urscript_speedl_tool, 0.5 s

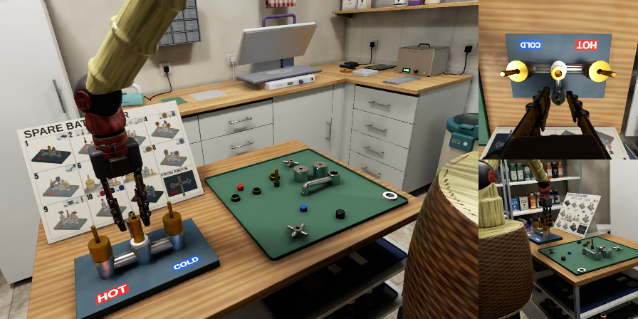R -269 391 565, 0 100 1, -86 0 -50, 37. Base. Camera 486, -3 42 91, 100 7 0

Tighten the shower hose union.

speedl(in_tool([-0.001, 0.001, 0.002, 0.00, 0.00, -0.87]), a=5)
rq_move(255)
set_base([0.000, 0.000, 0.000])
